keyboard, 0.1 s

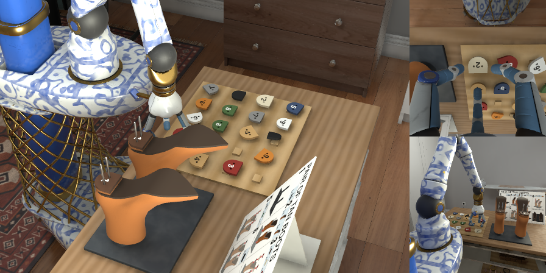R -118 1017 1158, 0 100 0, 80 0 60, 57, tips 0 -37 146, 31 19 146, -32 18 146. Base. Camera 1100, -1 66 75, 100 2 0

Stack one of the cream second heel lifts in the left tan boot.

> f4 x1
